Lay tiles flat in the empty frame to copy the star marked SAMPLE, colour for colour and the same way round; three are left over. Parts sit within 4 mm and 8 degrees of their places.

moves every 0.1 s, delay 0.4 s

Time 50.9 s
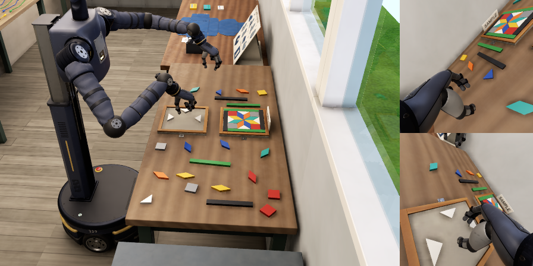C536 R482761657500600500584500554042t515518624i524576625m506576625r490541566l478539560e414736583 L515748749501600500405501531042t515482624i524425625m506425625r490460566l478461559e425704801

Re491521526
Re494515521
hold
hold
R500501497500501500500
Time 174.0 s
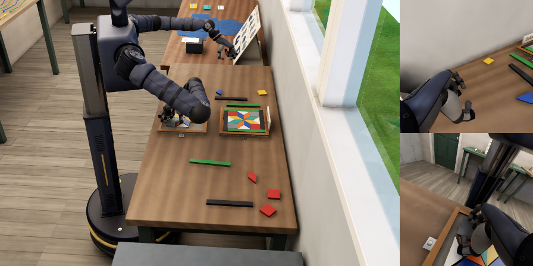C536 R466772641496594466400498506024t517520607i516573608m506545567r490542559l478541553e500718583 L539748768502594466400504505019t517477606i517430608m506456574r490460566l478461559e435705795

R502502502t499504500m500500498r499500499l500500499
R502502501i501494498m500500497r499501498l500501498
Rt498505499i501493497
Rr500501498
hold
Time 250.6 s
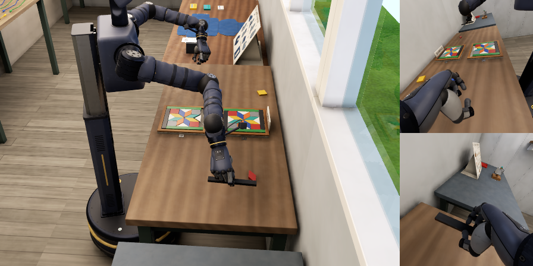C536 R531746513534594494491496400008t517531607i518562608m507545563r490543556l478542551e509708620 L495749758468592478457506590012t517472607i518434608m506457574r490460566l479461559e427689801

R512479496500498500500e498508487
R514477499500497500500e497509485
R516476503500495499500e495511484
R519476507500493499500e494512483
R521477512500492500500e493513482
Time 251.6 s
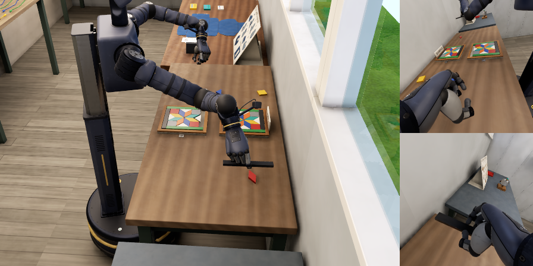C536 R546723515534594498505496400008t517531607i518562608m507545563r490543556l478542551e504720606 L495748758468592478457506590012t517472607i518434608m506457574r490460566l479461559e427689801

R526500559500478499500e479522479
R522507566501476499500e477523480
R517511566501473499500e477519479
R510511559501470499500e480513478
R505508547501468500500e484506477
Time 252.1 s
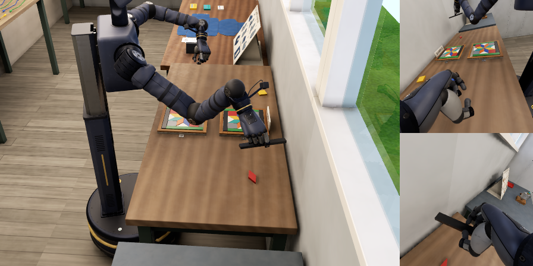C536 R561718539533594508536496407008t517531607i518562608m507545563r490543556l478542551e494732595 L495749758468592478457506590012t517472607i518434608m506457574r490460566l479461559e427689801

R502503536501467500500e490499476
R501499528501466499500e494494475
R501498523501465499500e496490475
R499499522502465499500e497488475
R497502525502464499500e497488476
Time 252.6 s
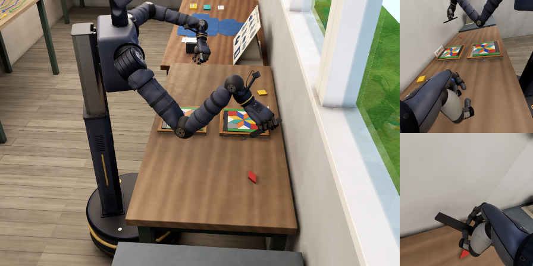C536 R566722568523594524578497438008t517531607i518562608m507545563r490543556l478542551e484739584 L495748758468592478457506590012t517472607i518434608m506457574r490460566l479461559e427689801

R495508535501463499500e495490479
R490517560501466498500e491499488
R483525586501478499500e488512502
R477526596501492499500e487518511
R472522590501502499500e488517511
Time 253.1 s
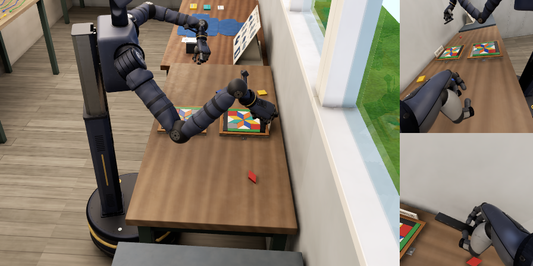C536 R564724583503594533600498498008t517531607i518562608m507545563r490543556l478542551e481735572 L495748758468592478457506590012t517472607i518434608m506457574r490460566l479461559e427689801

R469518577501505499500e490512507
R468516563501506499500e494506504
R469514552501505499500e497502501
R470514544501505500500e500501500
R471512538501505500500e502499501
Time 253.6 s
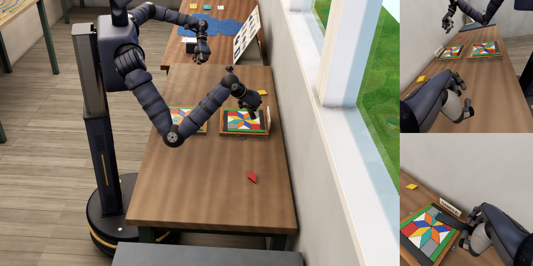C536 R551736628498594533599497513008t517531607i518562608m507545563r490543556l478542551e473743575 L495749759468592478457506590012t517472607i518434608m506457574r490460566l479461559e427689801

R472510532501505500500e504498501
R473509527501504500500e506497502
R475509522500503500500e507497503
R477508519500503500500e508497504
R479507517500503500500e508497505
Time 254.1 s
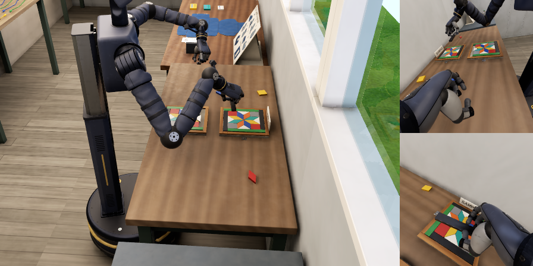C536 R535743651502594534600496503008t517531607i518562608m507545563r490543556l478542551e472743575 L495748758468592478457506590012t517472607i518434608m506457574r490460566l479461559e427689801

R481506514500503501500e508497505
R483505512500503501500e508497505
R485504510e507498505
R487504508500502500500e506498505
R490503506e506498504
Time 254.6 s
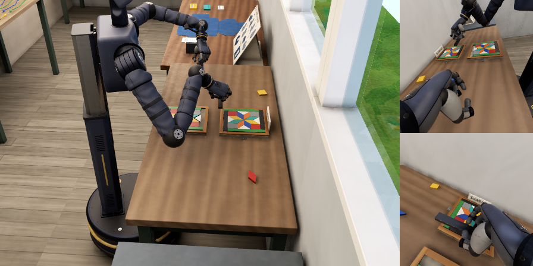C536 R523747661504594534600496497008t517531607i518562608m507545563r490543556l478542551e475743577 L495748758468592478457506590012t517472607i518434608m506457574r490460566l479461559e427689801

R492503504e505499504
R494502503500501501500e505499503
hold
R499501501500500500500
hold
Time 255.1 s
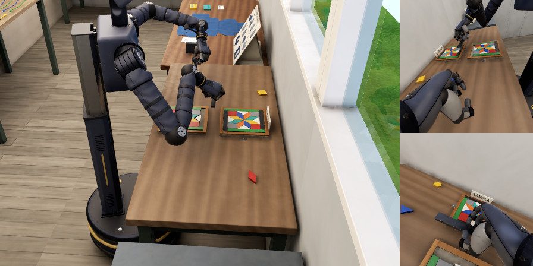C536 R517748665506594534600496494008t517531607i518562608m507545563r490543556l478542551e477742579 L495749758468592478457506590012t517472607i518434608m506457574r490460566l479461559e427689801

hold
hold
R493514495
R485527490
R480538487
R479541486
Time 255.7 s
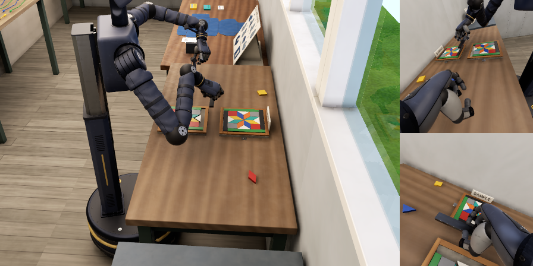C536 R516748665505594534600497494008t517531607i518562608m507545563r490543556l478542551e477742579 L495748758468592478457506590012t517472607i518434608m506457574r490460566l479461559e427689801

R483535489e477499479
R489524493e487498486
R495514496
R497508498
hold
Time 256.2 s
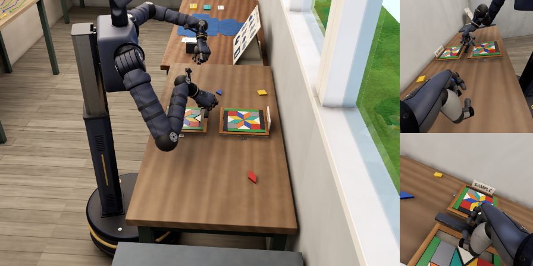C536 R508764660505594534600497494008t517531607i518562608m507545563r490543556l478542551e463744568 L495748758468592478457506590012t517472607i518434608m506457574r490460566l479461559e427689801

hold
hold
hold
hold
R500501500501499498500
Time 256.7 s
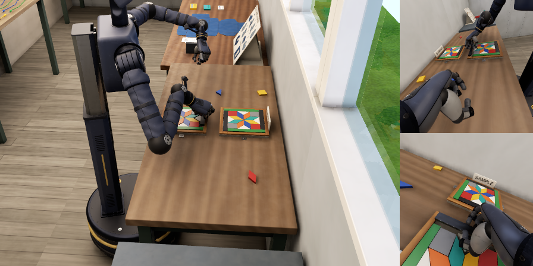C536 R505769658505594534600497494008t517531607i518562608m507545563r490543556l478542551e461744566 L495748758468592478457506590012t517472607i518434608m506457574r490460566l479461559e427689801

R499502500501499496500
R499503499501499497500
R500503500501499498500
R500503500
R500504500
hold
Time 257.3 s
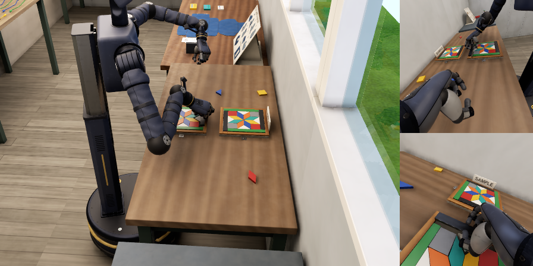C536 R505770658508593535600493495008t517531607i518562608m507545563r490543556l478542551e460744565 L495748758468592478457506590012t517472607i518434608m506457574r490460566l479461559e427689801

R499503499
R497502499
R495501499
R495501499
R496501499
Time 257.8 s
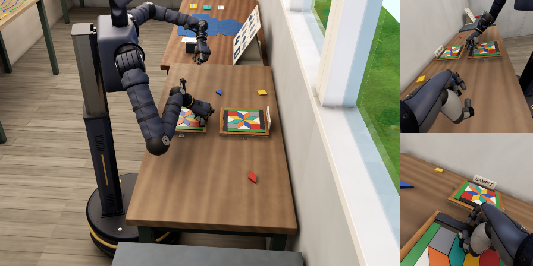C536 R505771658509593535600492495008t517531607i518562608m507545563r490543556l478542551e459743564 L495748758468592478457506590012t517472607i518434608m506457574r490460566l479461559e427689801

R498501499
hold
R500502500
R500503500
hold
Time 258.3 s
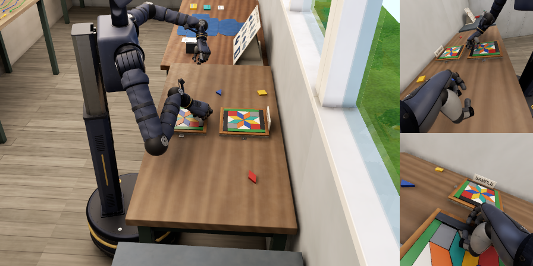C536 R503771658509593535600492495008t518531607i518562608m507545563r490543556l478542551e458743563 L495748758468592478457506590012t517472607i518434608m506457574r490460566l479461559e427689801

R499502500
hold
hold
hold
Rt499504498m500500499r500501499
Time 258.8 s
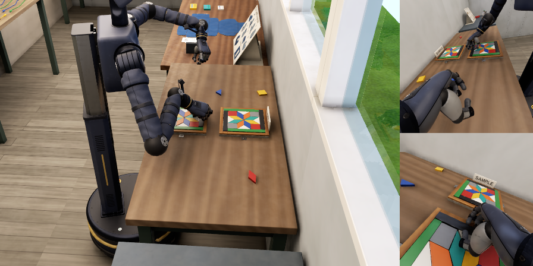C536 R503772658509593535600492495008t518531607i518562608m507545563r490543556l478542551e457743563 L495748758468592478457506590012t517472607i518434608m506457574r490460566l479461559e427689801

Rt499502499i500497499
Rt500499500i500501500m500500501r500499500
Rt500498500i500502500m500500501r500499501
Rt500496501i500503500
Rt500497500
hold
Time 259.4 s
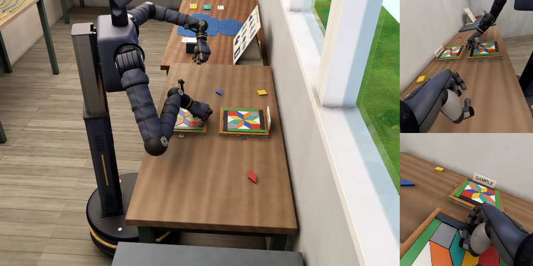C536 R503772658509593535600493495008t518531606i518562608m507545563r490543556l478542551e457744563 L495748758468592478457506590012t517472607i518434608m506457574r490460566l479461559e427689801

R500497500
R501489500
R504484497500499500500m500499503r500499502l501499502
R509484493500497500500m500499506r500500504l500499503
R517483486500494500500m500499507r500499504l501498506
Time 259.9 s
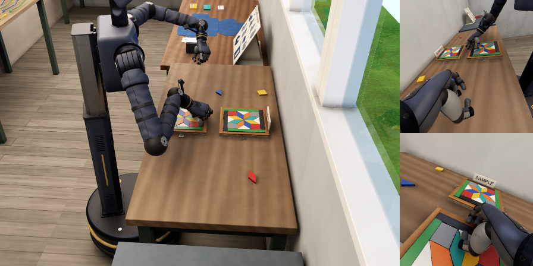C536 R503772658509593535600493495012t518528606i518565608m507545564r490542557l478542551e457744563 L495748758468592478457506590012t517472607i518434608m506457574r490460566l479461559e427689801

R526482479500491500500t500501500m500500506r500497504e517464471
R534481473500489500500m500500505r500498504l500500503e516453465
R538481469500487500500l500500502
R540482468500486500500l500500502
R540484468500486500500r500500502
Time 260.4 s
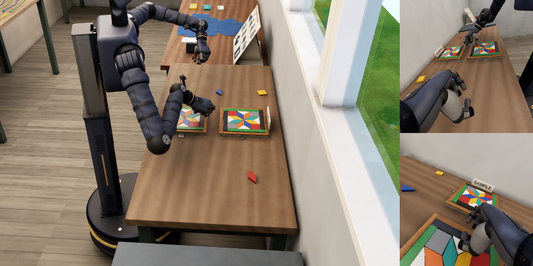C536 R508763654507593536600492501012t518528606i518565608m507543570r490541561l478540555e463735556 L495748758468592478457506590012t517472607i518434608m506457574r490460566l479461559e427689801

R540486469501487500500
R540488469501487500500l500500501
R537491471501488500500r500501501
R532493475500489500500
R523496481500492500500
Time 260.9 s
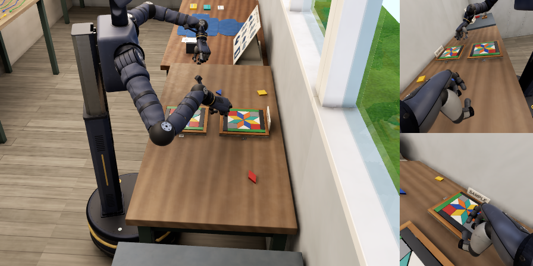C536 R528753638498594535596493526011t518529606i518566608m507543574r490540565l478540559e467711542 L495748758468592478457506590012t517472607i518434608m506457574r490460566l479461559e427689801

R515498488500494500500
R508500493
R504501497
R502501499500499500500
hold
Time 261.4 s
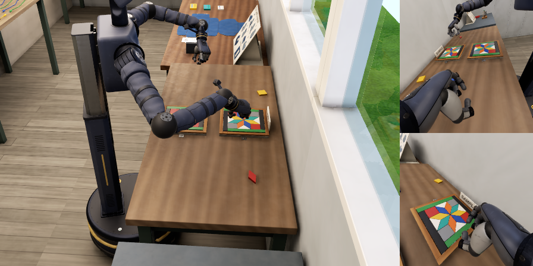C536 R545749625491593535590493543011t518529606i518566608m507543574r490540566l478540559e470706542 L495748758468592478457506590012t517472607i518434608m506457574r490460566l479461559e427689801

hold
hold
hold
hold
hold
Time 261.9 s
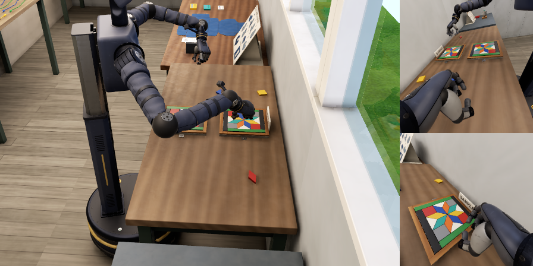C536 R547748623490593535589493546011t518529606i518566608m507543574r490540566l478540559e470706542 L495748758468592478457506590012t517472607i518434608m506457574r490460566l479461559e427689801

hold
hold
hold
hold
hold
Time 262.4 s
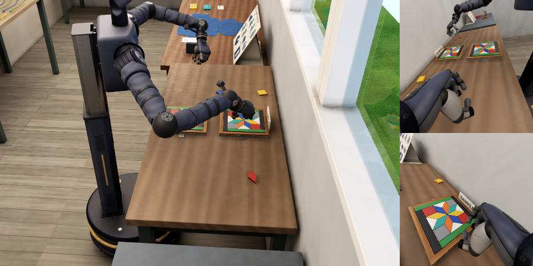C536 R547748623490593535589493545011t518529606i518566608m507543574r490540566l478540559e470706542 L495748758468592478457506590012t517472607i518434608m506457574r490460566l479461559e427689801

hold
hold
hold
hold
hold
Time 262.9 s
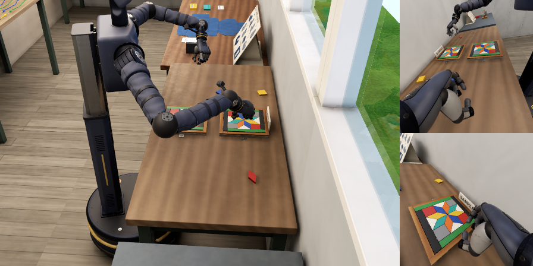C536 R547748623490593535589493545011t518529606i518566608m507543574r490540566l478540559e470706542 L495748758468592478457506590012t517472607i518434608m506457574r490460566l479461559e427689801

done
